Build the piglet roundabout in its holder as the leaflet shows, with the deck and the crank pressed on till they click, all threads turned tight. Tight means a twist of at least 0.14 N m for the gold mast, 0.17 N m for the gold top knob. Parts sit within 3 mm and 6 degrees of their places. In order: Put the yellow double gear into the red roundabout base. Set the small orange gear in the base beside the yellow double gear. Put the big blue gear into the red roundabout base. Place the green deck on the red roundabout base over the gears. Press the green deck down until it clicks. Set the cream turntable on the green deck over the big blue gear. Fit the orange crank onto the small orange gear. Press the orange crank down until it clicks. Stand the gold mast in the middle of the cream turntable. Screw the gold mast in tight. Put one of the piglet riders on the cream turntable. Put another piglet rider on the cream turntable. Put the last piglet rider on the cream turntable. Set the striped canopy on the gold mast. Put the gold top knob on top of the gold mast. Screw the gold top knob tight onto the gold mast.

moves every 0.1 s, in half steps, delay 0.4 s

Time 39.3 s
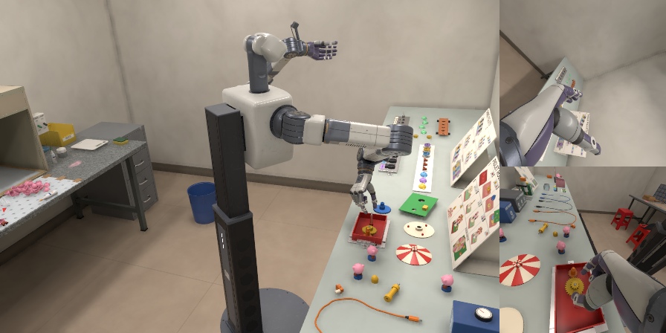C525 R604721617530589464425498434026t515519624i515575626m506544574r490540566l478539560e615638586 L590582740599497487487464408096t515512623i521394624m504394625r487393622l472396602e505623777

R535516584502428496500
R533526578501434498500
R528532560501448498500
R516534533501470498500
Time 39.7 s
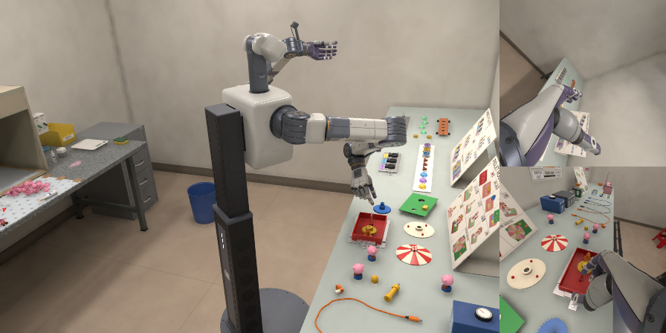C525 R612721636545588485469499405026t515519624i515575626m506544574r490540566l478539560e615636607 L590582740599497487487464408096t515512623i521394624m504394625r487393622l472396602e505623777

R507528513503486499500
R501520503
R500510500
hold
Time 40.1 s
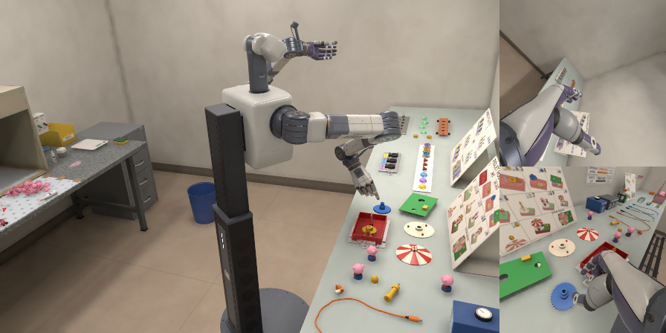C525 R618725649548588502505499400026t515519624i515575626m506544574r490540566l478539560e614636615 L590582740599497487487464408096t515512623i521394624m504394625r487393622l472396602e505623777

hold
hold
hold
hold
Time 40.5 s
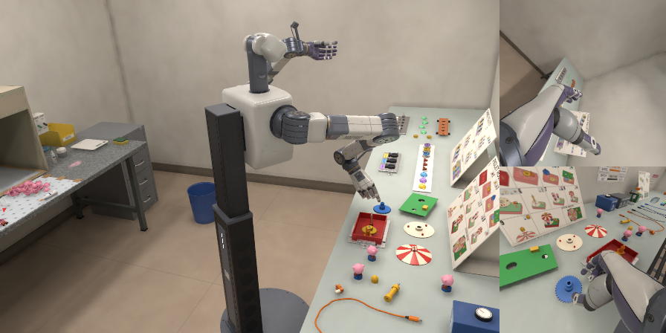C525 R619729651548587506512501401026t515519624i515575626m506544574r490540566l478539560e613638616 L590582740599497487487464408096t515512623i521394624m504394625r487393622l472396602e505623777

R511518501
R522536500497500501500
R529546501
R526544502
R523538503
R517534502
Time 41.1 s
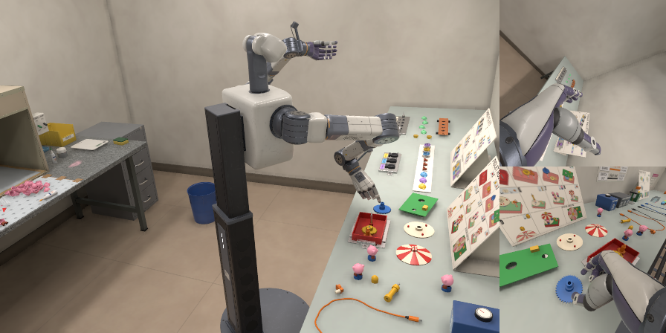C525 R620731651548587506511501401026t515519624i515575626m506544574r490540566l478539560e613639616 L590582740599497487487464408096t515512623i521394624m504394625r487393622l472396602e505623777

R512520502
R504510500
hold
Rt500505500i500494500
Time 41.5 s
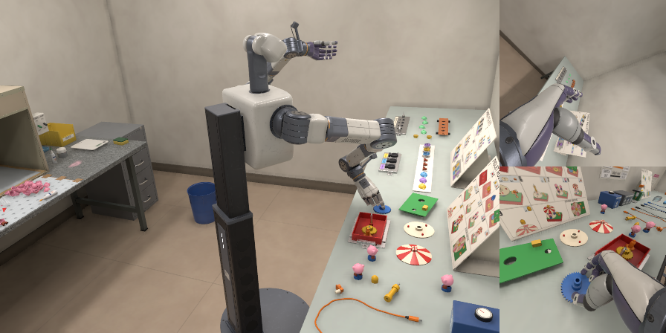C525 R625739652548588505511499401026t515519624i515575626m506544574r490540566l478539560e612644618 L590582740599497487487464408096t515512623i521394624m504394625r487393622l472396602e505623777

hold
Rt500505500i500494499
Rt500504500i500494499
Rt500503500i500495500
